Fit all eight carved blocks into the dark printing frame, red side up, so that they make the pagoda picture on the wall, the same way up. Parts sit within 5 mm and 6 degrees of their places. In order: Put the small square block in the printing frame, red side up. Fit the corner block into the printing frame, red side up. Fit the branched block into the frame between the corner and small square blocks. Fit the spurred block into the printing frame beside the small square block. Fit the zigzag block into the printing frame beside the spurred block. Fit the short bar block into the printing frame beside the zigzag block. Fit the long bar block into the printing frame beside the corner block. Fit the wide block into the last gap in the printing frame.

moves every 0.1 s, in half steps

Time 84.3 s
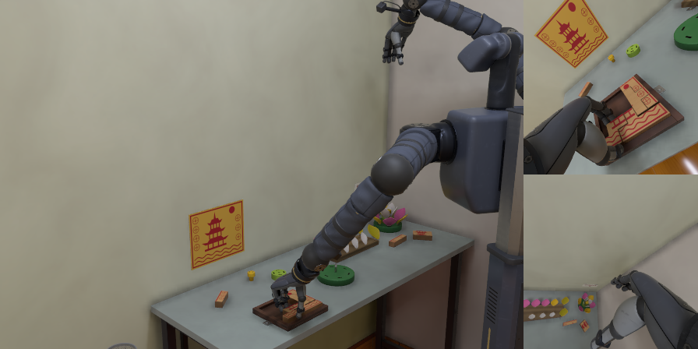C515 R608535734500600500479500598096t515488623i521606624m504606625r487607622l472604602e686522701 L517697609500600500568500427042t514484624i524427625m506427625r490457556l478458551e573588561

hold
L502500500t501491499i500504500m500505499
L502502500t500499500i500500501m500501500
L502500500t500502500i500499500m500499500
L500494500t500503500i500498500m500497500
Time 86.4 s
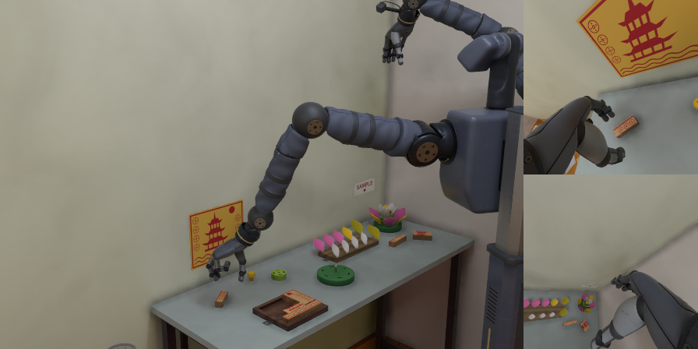C515 R608536734500600500480500598096t515488623i521606624m504606625r487607622l472604602e687521701 L472684635500600500598500478057t515489624i524417626m506417626r490460566l479461560e530565616

L470526516500494500500
L479532511500496502500
L490526503
L498516498
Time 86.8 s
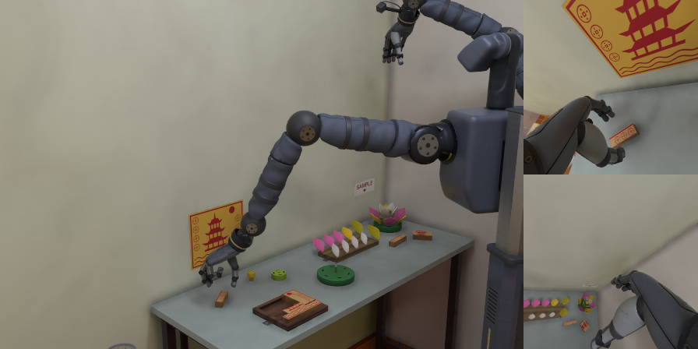C515 R608536734500600500480500598096t515488623i521606624m504606625r487607622l472604602e687521701 L467690638500600500598500482057t515489624i524417626m506417626r490460566l479461560e527572623

Le497506508
L502502500
hold
L500500502
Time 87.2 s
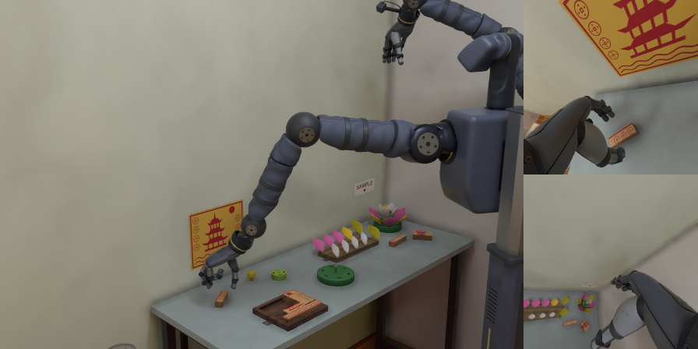C515 R608536734500600500479500598096t515488623i521606624m504606625r487607622l472604602e686521701 L467691638500600500598500481057t515489624i524417626m506417626r490460566l479461560e527573624

hold
hold
L500516500t500496500i500504500m500505500
L500534500t500495500i500505500
